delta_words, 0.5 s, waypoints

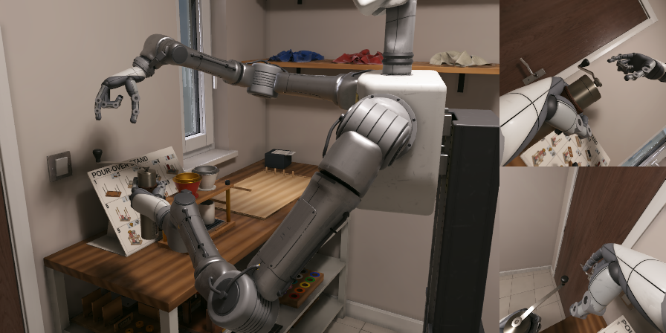R -363 220 1282, -6 95 -32, -96 -15 -26, 49, tips 11 6 134, 16 96 136, 7 47 80, -10 44 71. L -277 398 1266, -4 -20 98, 98 17 7, 0, tips 18 -41 121, 22 -46 100, 6 -33 91, -9 -28 80. Base. Camera 1564, 0 27 96, 100 1 0

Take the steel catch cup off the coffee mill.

R right 47 down 57 away 27 tipnear 21 cw 5 tipleft 1 open 1t501499500i500500500m500500500r500500500 L up 1 tipaway 0t510455477i499498457m499489466r500483472 B500500500
